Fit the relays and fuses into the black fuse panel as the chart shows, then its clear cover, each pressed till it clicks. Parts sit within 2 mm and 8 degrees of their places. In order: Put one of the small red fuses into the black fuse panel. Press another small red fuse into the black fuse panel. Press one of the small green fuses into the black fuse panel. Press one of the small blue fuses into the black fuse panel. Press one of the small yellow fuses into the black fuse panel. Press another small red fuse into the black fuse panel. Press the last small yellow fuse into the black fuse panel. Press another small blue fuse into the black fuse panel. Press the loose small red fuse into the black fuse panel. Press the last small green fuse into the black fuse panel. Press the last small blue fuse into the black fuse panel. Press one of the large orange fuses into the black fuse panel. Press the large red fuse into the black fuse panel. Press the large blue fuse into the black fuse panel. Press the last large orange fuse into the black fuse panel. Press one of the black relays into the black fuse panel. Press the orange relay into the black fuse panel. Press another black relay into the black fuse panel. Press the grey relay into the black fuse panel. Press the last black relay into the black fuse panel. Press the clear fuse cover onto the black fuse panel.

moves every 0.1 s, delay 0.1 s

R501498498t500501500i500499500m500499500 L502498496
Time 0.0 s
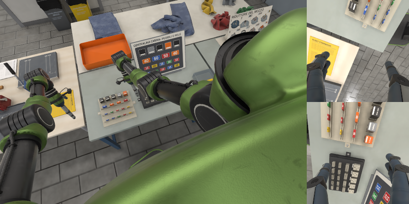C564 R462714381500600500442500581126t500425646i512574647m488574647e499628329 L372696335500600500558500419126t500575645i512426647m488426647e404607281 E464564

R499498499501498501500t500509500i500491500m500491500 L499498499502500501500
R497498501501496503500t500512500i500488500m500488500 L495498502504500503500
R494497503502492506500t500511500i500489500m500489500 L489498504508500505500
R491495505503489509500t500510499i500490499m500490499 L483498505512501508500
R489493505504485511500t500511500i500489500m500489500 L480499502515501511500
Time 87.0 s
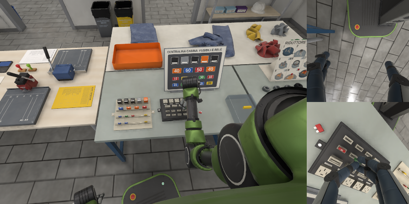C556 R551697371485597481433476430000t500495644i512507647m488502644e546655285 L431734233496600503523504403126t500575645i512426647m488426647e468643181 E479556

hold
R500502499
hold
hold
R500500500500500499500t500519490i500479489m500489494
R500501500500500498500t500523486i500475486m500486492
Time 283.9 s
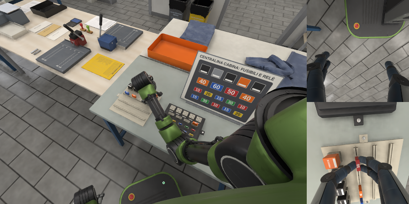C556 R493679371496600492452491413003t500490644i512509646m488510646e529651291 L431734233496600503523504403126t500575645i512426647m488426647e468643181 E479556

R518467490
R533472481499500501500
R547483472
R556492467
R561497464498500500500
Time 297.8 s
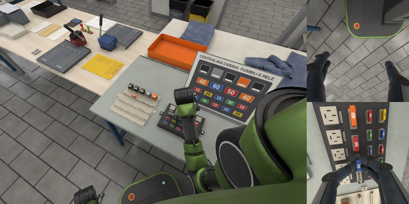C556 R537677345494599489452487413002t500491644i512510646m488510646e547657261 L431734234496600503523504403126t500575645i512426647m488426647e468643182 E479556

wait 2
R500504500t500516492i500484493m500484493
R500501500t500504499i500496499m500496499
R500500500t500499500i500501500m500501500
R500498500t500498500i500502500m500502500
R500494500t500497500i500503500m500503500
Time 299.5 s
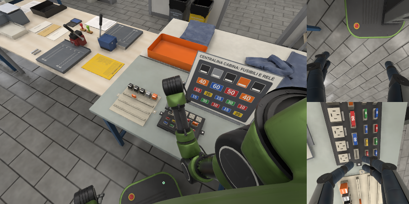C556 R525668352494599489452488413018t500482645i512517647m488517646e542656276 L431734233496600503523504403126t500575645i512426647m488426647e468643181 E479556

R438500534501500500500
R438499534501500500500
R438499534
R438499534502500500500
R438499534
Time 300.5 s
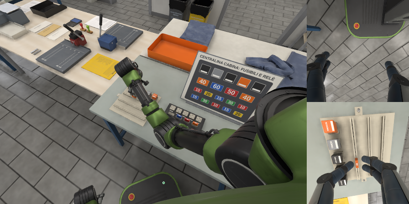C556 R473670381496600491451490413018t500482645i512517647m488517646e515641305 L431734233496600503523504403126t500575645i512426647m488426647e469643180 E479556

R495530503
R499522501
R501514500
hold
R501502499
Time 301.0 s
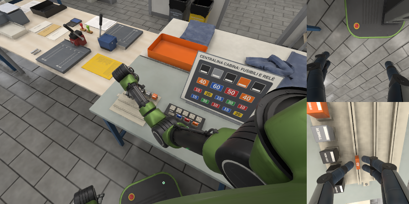C556 R469680384496600492452491413018t500482645i512517647m488517646e514640305 L431734233496600503523504403126t500575645i512426647m488426647e469642181 E479556

hold
hold
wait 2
Rt500504501i500495500m500495500
hold
Rt500504500i500495500m500495500
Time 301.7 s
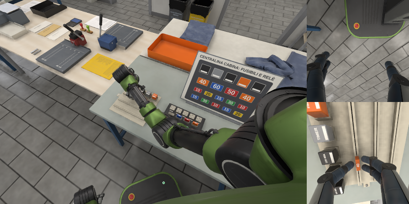C556 R469681384496600492451491413015t500484646i512515647m488515647e514641305 L431734233496600503523504403126t500575645i512426647m488426647e469643181 E479556

Rt500506500i500494500m500495500
Rt500506500i500494500m500495500
Rt500503500i500494500m500495500
Rt500506497i500495497m500496498
Rt500517491i500487493m500488494
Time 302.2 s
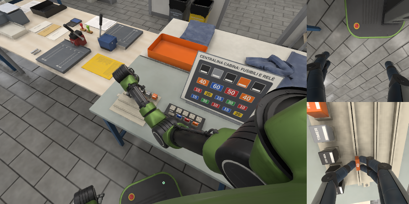C556 R469681384496600492451491413006t500487647i512510648m488510647e514641305 L431734233496600503523504403126t500575645i512426647m488426647e469643181 E479556

Rt500526484i500480489m500480489
Rt500527483i500478488m500478488
R501497499
R501493499t500526485
R501486499i500477488
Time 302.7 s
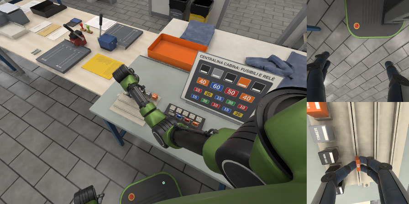C556 R470681384496600492451491413003t500490644i512510646m488510646e514641305 L431734233496600503523504403126t500575645i512426647m488426647e469643181 E479556

R501478500
R505471497
R513467492
R526470485499500501500
R540480477
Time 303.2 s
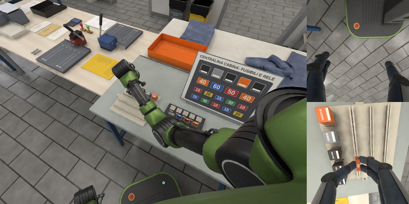C556 R472671382496600493452492413003t500490644i512509646m488510646e514640305 L431734233496600503523504403126t500575645i512426647m488426647e469643180 E479556

R550491471
R555497468
R556499467499500500500
R556499467498499500500
R556500467
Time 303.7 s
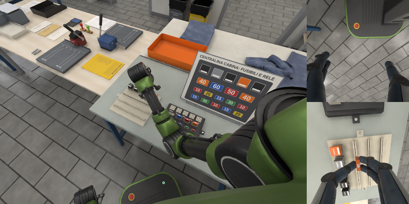C556 R492668371494600492452490413003t500490644i512509646m488510646e525649296 L431734233496600503523504403126t500575645i512426647m488426647e468643181 E479556

R556500468
R556500468499500500500
R555499468499500500500
R551500470
R545502473499500500500
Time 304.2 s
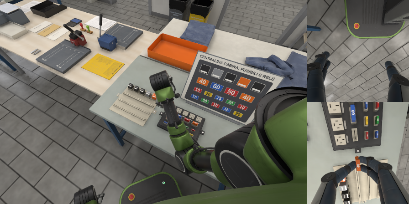C556 R514668358494599490452489413003t500490644i512509646m488510646e538655282 L431734233496600503523504403126t500575645i512426647m488426647e468643181 E479556

R535507479
R523513485
R513515492
R506512496t500525486m500477488
R502508499
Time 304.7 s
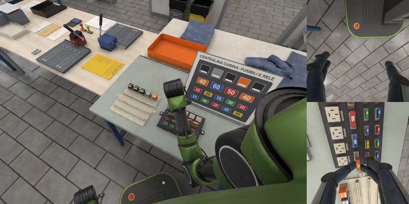C556 R526672351494599490452488413003t500490644i512509646m488510646e544657271 L431734233496600503523504403126t500575645i512426647m488426647e468643181 E479556

hold
hold
R500500499
hold
R500499499
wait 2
R500500499499500500500
hold
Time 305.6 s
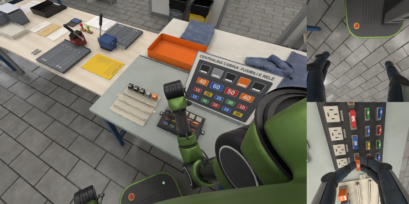C556 R526673351494599490452488413003t500490644i512509646m488510646e544657269 L431734233496600503523504403126t500575645i512426647m488426647e468643181 E479556

R500502499
R500503500
R500504500
R500505499
R500507499
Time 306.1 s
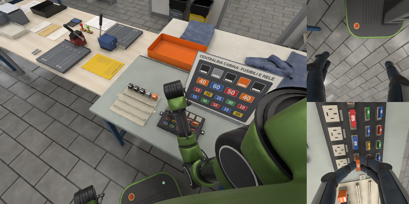C556 R526674351494599489452487413003t500490644i512509646m488510646e544657269 L431734233496600503523504403126t500575645i512426647m488426647e468643181 E479556

R500507499
R500508499
R501509499
R501510500
R501511500
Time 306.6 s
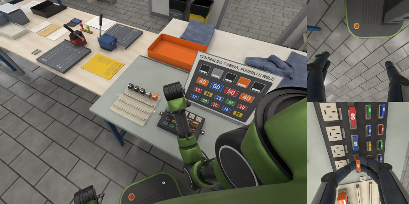C556 R526676351494599489452487413002t500490644i512510646m488510646e545657268 L431734233496600503523504403126t500575645i512426647m488426647e468643181 E479556

R500511499
R500511499
hold
hold
R500504500t500523486i500480490m500481490
R500501500t500511495i500490496m500491496
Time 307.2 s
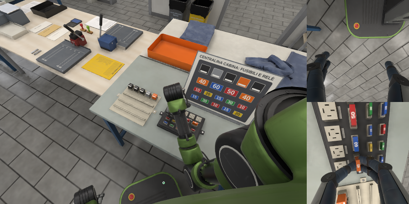C556 R526678351494599489452488413002t500490644i512509646m488509646e545657268 L431734234496600503523504403126t500575645i512426647m488426647e468643182 E479556

R500499500t500499500i500500501m500500501
R500497500t500498500i500501500m500501500
R500493500t500497500i500502500m500502500
R500488499t500497500i500503499m500503499
R500483499t500490500i500511499m500510499
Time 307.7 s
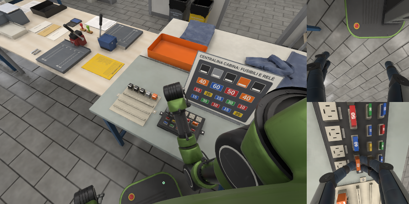C556 R526676351494599489452487413008t500487644i512512647m488512646e545657268 L431734233496600503523504403126t500575645i512426647m488426647e468643181 E479556

R499480501t500486501i500516500m500515500
R493478507t500488501i500513500
R485478515501500500500
R473484525
R464491534501501499500
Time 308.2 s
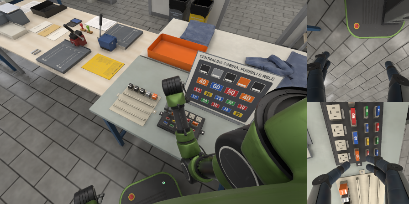C556 R523668354494599489452488413037t500473645i512527646m488527646e543657274 L431734233496600503523504403126t500575645i512426647m488426647e468643181 E479556

R457496541501501499500t500499500
R454498545
R452499546502500500500
R452499546502500500500
R452499545
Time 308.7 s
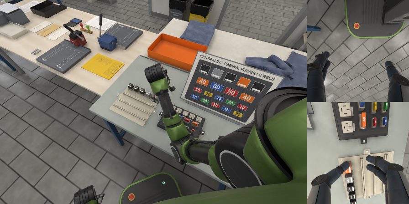C556 R506667371495599490452489413039t500472645i512528646m488527646e533652291 L431734233496600503523504403126t500575645i512426647m488426647e468643181 E479556

R452499546502500500500
R453502545503500500500
R456506542
R466517532503500500500
R478527521
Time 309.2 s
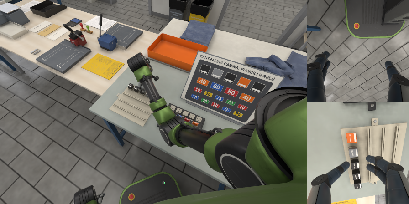C556 R487668389496600492451491413039t500472645i512528646m488527646e522642307 L431734233496600503523504403126t500575645i512426647m488426647e469643180 E479556

R490532510502500500500
R496529503
R499521500501500500500
R500513499
hold
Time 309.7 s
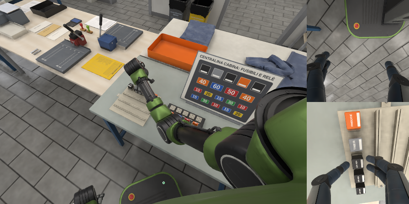C556 R483679394497600494451493413039t500472645i512528646m488527646e519640309 L431734233496600503523504403126t500575645i512426647m488426647e469642180 E479556

hold
hold
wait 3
Rt500505500i500495500m500496500
hold
Rm500496500
